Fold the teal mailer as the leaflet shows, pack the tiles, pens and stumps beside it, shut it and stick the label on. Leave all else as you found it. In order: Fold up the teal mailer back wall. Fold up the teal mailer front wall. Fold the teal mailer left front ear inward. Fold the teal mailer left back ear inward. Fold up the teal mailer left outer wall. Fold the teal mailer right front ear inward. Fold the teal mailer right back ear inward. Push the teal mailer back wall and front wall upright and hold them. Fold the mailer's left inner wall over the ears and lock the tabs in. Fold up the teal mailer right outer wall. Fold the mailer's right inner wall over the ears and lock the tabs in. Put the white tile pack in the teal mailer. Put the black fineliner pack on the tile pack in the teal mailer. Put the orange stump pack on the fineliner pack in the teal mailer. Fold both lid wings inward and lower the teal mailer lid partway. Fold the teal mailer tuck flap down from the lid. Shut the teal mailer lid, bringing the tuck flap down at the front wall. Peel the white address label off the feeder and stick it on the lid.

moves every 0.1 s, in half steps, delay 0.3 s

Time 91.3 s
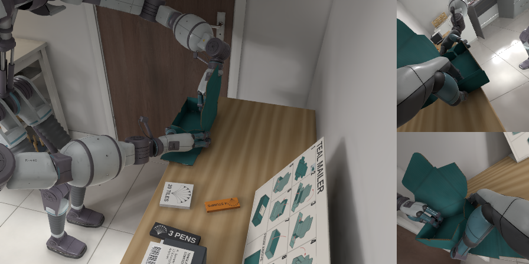C537 R489689495525535590596502473119t520484649i530636648m506635650e373631383 L506690543500600500527500596007t521455652i530428653m506427653e442615647

L499500498
Ri500488504 L499496498
L499494498
L499494498
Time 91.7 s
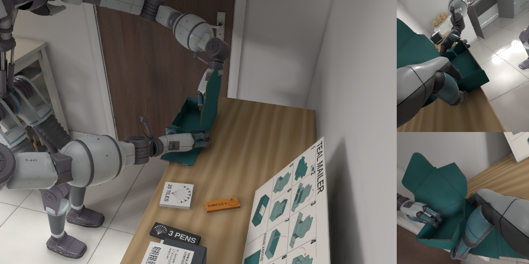C537 R490689495525535590596502473119t520483649i530635648m506635651e373631383 L506690543500600500527500596006t522454652i529428653m506427653e442615647

L498496499
hold
hold
Rt500509502i500488504m500495501
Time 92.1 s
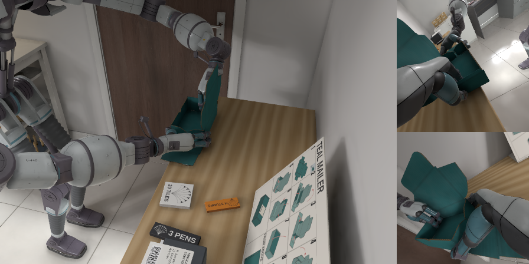C537 R490689495525535590596502473119t519483649i530636648m506635651e373631383 L506689543500600500527500596006t521454652i529428653m506427653e442614647

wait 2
Rt500505501i500494503m500497501
Rt499500500i500499500m499500500 L499502496
Rt500499500i500499500m500500499 L499504496
Rt500499499i500499499m500501499 L499506498
R501500496i500500499
R500500487t500499499i500501499m500501499
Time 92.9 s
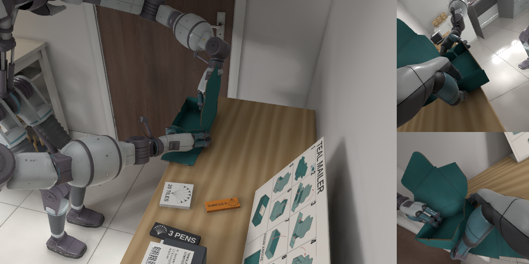C537 R489689495525535590596502473119t519482649i530638647m506636650e373631383 L506689543500600500527500596006t521454652i529428653m506427653e442615647

R495496470t500495497i500506496m500505496
R488490455498500499500t501494498i500508497m500501501
R479482446493498498500t502497499i500507497m500496504
R473472448488498495500t502499500i500505498m500491507
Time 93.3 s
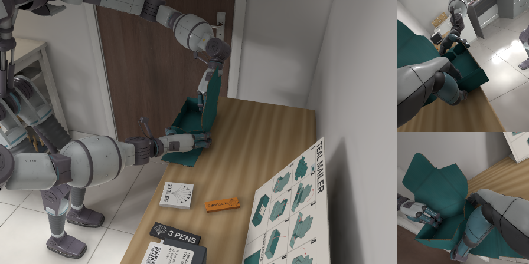C537 R489688493525535590596502473119t520480647i530639646m506638648e371631382 L506690543500600500527500596005t522453652i529428653m506427653e442615647

R467468462481496493500t501500500m500489504 Lt503480492i500515494
R463468480475494493500m500489502e512404459 L500500500
R461464489468494491500t500499500m500489501e519398465
R460464491465494490500m500490501e520398471
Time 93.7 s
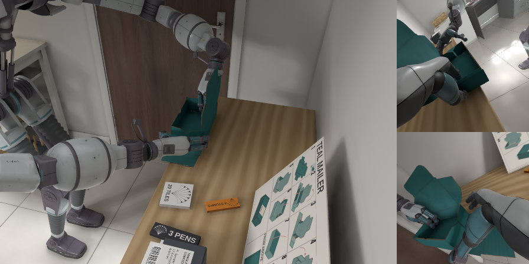C537 R484684483525542587596496474119t522476646i530647642m506631654e366621375 L505689543500600500527500596005t522453652i529428653m506427653e442615647

R463466497465496488500m500489500e525408480
R469472507466500485500t500507502i499495502m500499500e529430491
R479478519469504480500t500518506i499488506m500498500e530458501
R489482531471508475500t500503502i500497503m500498500
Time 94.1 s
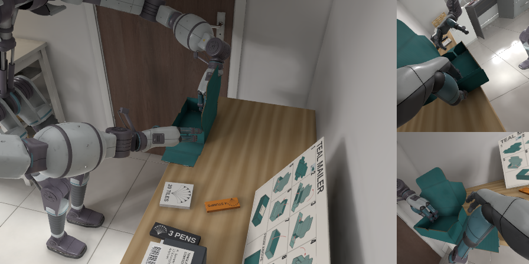C537 R476677480527559576596484479119t522475646i530648642m506617655e370601369 L505690543500600500527500596005t522453652i530428653m506427653e442615647

R493486538473510473500t500501502i500498503
R496486541473510473500t500500502i500497503e532528524
R496486541475510472500t500507504i500491506
R495488539475512472500t500510503i500489506
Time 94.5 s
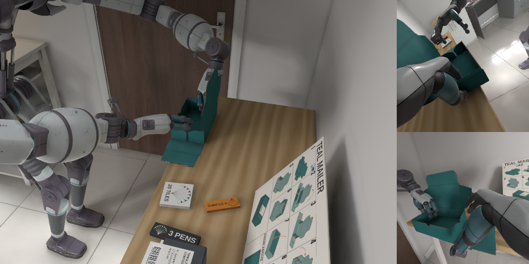C537 R473673485541568561591464479119t522483650i530642646m506614655e376597370 L505690543500600500527500596005t522453652i530428653m506427653e442615647

R495488539475512472500t500511502i500489505 Lt502481493m500507497
R495488539475512472500t500509500i500489503
R497490539475510472500t500509500i500490502
R497492539473510475500t500503500i500492501e547536544
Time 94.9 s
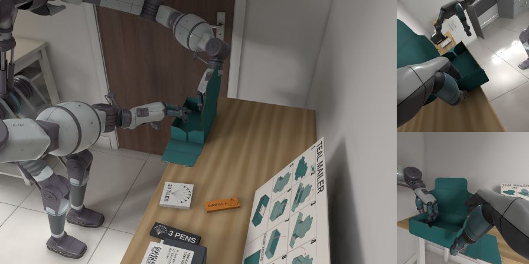C537 R473671491557569546582446481111t522491653i530632652m506614654e381602374 L505690543500600500527500596005t522453652i530428653m506427653e442615647

R500494540472508484500t500504500i500492500e553522544
R500496542469506495500i500496500e555510544
R503498543468502504500i500497500e557496543
R501498544466500511500t500503500m500498500e560484544
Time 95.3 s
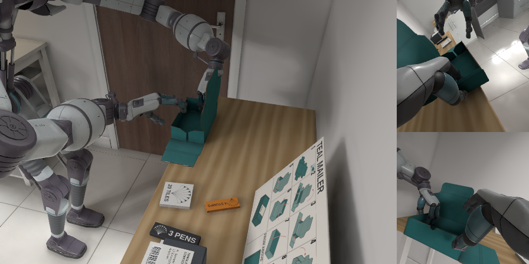C537 R473668499572564526569428489095t522500653i529618655m506614654e393611385 L505690543500600500527500596005t522453652i530428653m506427653e442615647

R501500544463500516500t500513501i500492501m500495500e565478549
R501500544464500518500t500499500i501500500m499500500e565476555
R502502541467500516500t500498500m500501500e561478555
R502500535473500513500t500493499i500502499e553480551
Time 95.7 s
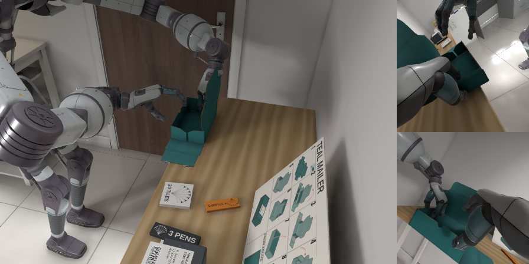C537 R474668507568573508573432506086t522506654i529614655m506612655e405609394 L506689543500600500527500596005t522453652i530428653m506427653e442615647

R501502531474500512500m500501500e522522537
R503500529478500511500e475588520
R501500525481502508500e442632516
R501502518483502507500e434638523
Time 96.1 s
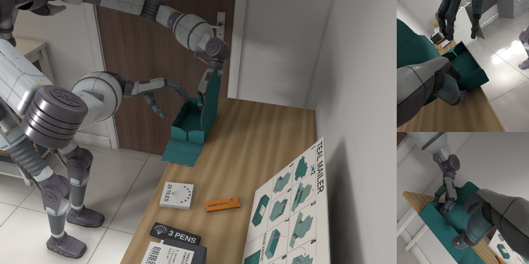C537 R474669514560579492579442519090t522503653i530614655m506613654e415607404 L505690543500600500527500596005t522453652i530428653m506427653e442615647

R503500518483500505500e439624533
R506502525477500507500e449618553
R507504536471500509500e464610580
R512506546467500508500e484592599
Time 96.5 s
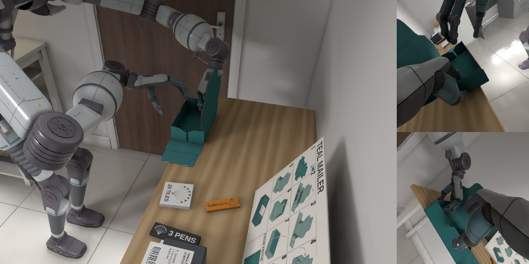C537 R474670518554582481583451526090t522503653i530613655m506613655e403633409 L505689543500600500527500596005t522453652i530428653m506427653e442615647

R519508555463500503500e508564606
R526512563461500497500e536528602
R533514567460498493500e552500595
R535518565464496492500e551490583
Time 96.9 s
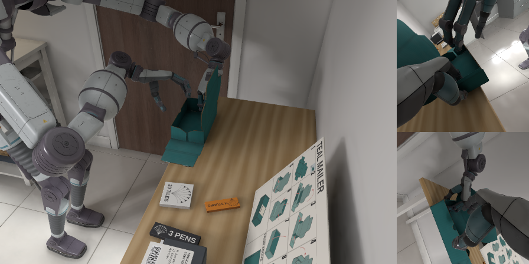C537 R476671526549579462586464536090t522503653i530613655m506613655e400652427 L505690543500600500527500596005t522453652i530428653m506427653e442615647

R530524556472498492500e531500572
R521522542483498493500e506516555
R510520526491498497500e488524535
R504512511e486520517
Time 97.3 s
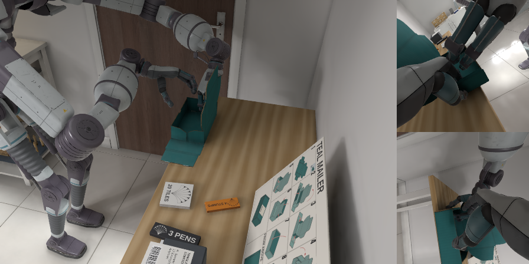C537 R483674538552565445584470545090t522503653i530613655m506613655e409652445 L506690543500600500527500596005t522453652i530428653m506427653e442615647

hold
hold
hold
hold
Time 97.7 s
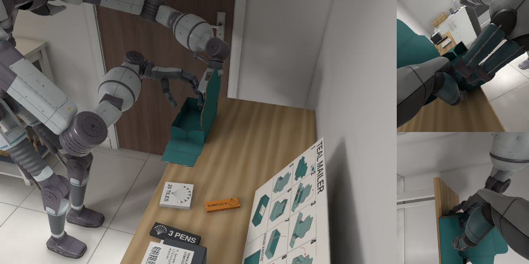C537 R485677542554561442584471547090t522503653i530613655m506613655e407656450 L505689543500600500527500596005t522453652i530428653m506427653e442615647

R500506500 Lt502487496i500512495m501506497
R499510498 Lt501490497i500510496m500504498
R499514496 Lt501492498i500509497
R499516496500502500500 Lt501493498i500507497m500503498
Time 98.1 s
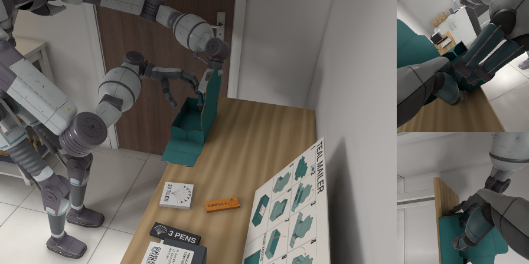C537 R485677542554562442583471547090t522503653i530613655m506613655e407656450 L505689543500600500527500596005t522454652i530428653m506428653e442615647

R499516498 Lt501494499i500507498m500502499
R500512500 Li499506498
R499508498 Lt500494498
Lt500495498i499505498
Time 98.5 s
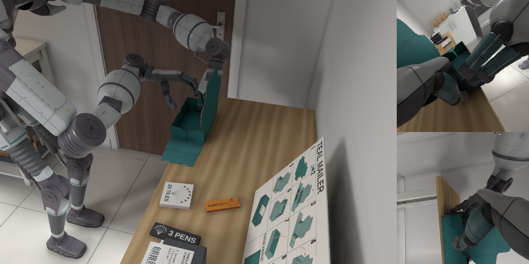C537 R484680541553562442584471546090t522503653i530613655m506613655e406657450 L505690543500600500527500596007t522455652i530428653m506427653e442615647

R499502496 Lm501502499
R499502496 Lt501494498i500506498
R499502496
R499502496 Lt501494499
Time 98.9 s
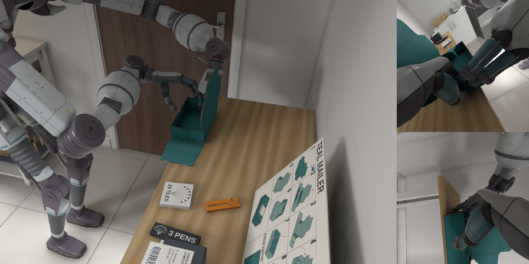C537 R484681541553562442584471546090t522503653i530613655m506613655e405657450 L505689543500600500527500596007t521456652i529428653m506427653e442615647

R499504498
R499508498i500499500
R499514498
R499518496
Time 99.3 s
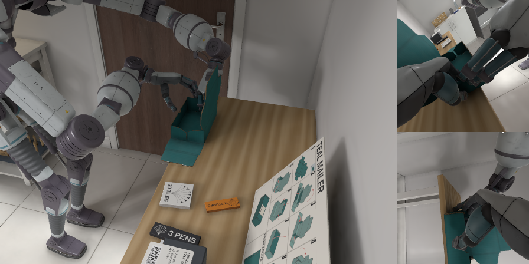C537 R484682540553562442584471546091t522503653i530614654m506613655e405657449 L505689543500600500527500596007t522455652i530428654m506427653e442615647

R499520496i500498500
R499524496501500502500
R501524496m503499500
R501522498i500496501
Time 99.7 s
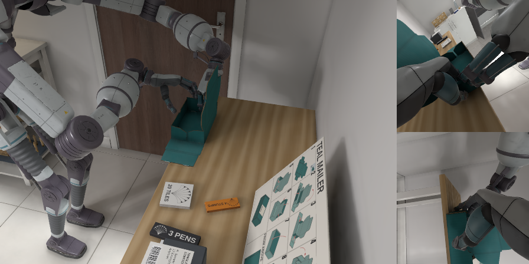C537 R484684540554561442583470546092t522503653i530615654m503614654e404658449 L505689543500600500527500596007t522455653i529428654m506427653e442615647

R501520498m504497501
Ri500495501
Rm507496501
hold
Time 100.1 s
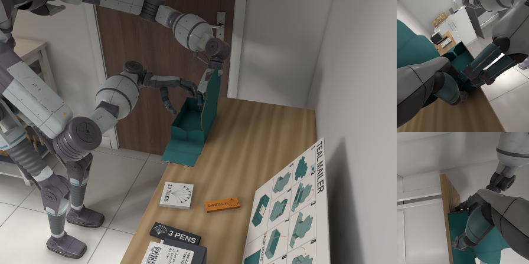C537 R484685540555561443583468546092t522503653i530615654m502615653e403659448 L505689543500600500527500596007t521455653i529428654m506427653e442615647

Ri500494500m508495501
Li500504499
Rm507495502 Lm499501500
R501520498i499494501m508495502 Lt501496499i500502499m499500500
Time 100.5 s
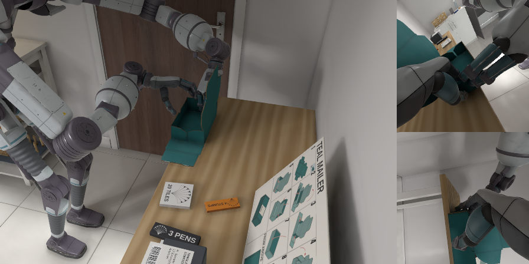C537 R484685540556560443583467546092t522503653i530615654m502615654e403659448 L505689543500600500527500596006t521455653i529429653m506428653e442615647

R501522496m508495501 Lt501498500i500501500m500500501
R501528496i499493501m509495501 Lm500499501
R501532496m509494501 Lt501498500i501500500
R500536494 Lt501498499
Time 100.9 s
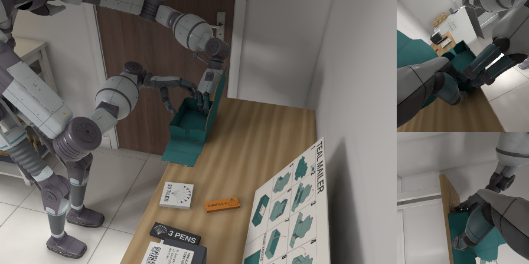C537 R484685540556560443582467546092t522503653i531615654m502614655e403659448 L505689543500600500527500596007t521456653i530429653m506428653e442615647

R502536493i498492501m510493501 Lt501498499
R502536493i498491501 Li499500500
Ri499490501m511491500
Ri499488501 Li500499500m500499500
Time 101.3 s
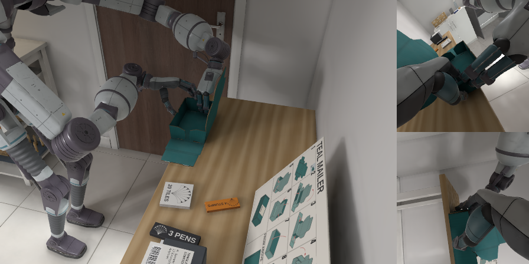C537 R484686540557560443582465545093t522503653i530616654m502616655e402660448 L505689543500600500527500596008t521457653i530428654m506427654e442615647

Rm511490500
Ri498487501m512490500
R502532493i498486501m512489500
Rm512489499 Lt501498499
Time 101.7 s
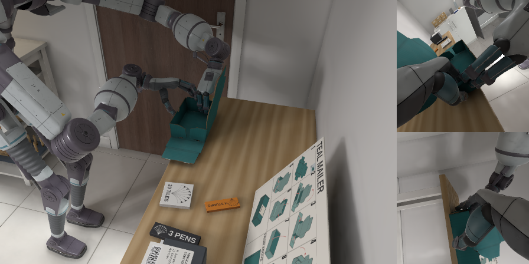C537 R484686540558559444581464545093t522503653i530617654m502616655e402660448 L505689543500600500527500596009t521457653i530428654m506427654e442615647

Ri498485501m513488499
Ri498485501
Ri498484501 Lt501498500
Rm514488499
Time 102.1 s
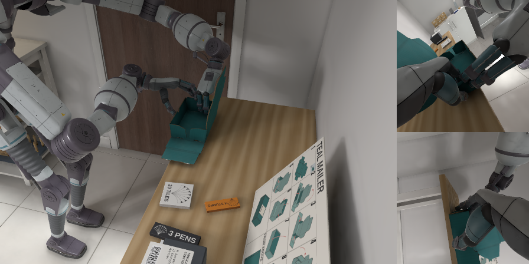C537 R484686540558559444581464545092t522503653i530616654m503615654e402660448 L505689543500600500527500596010t521457653i530428654m506426654e442615647

Ri498484501
Ri497483501m514487499
Rm514487499
hold
Ri496482500m515486499
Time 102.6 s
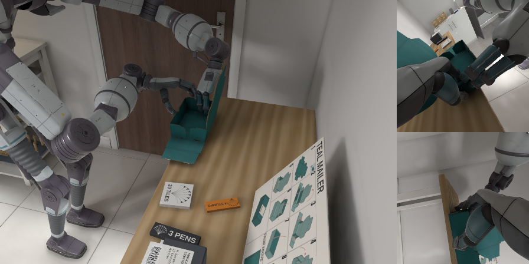C537 R484686540558559444582463545092t522503653i531615654m504615654e402660448 L505689543500600500527500596010t521458653i530428654m506426654e442615647

hold
hold
Ri496482501m516487499
Rm516487499
hold
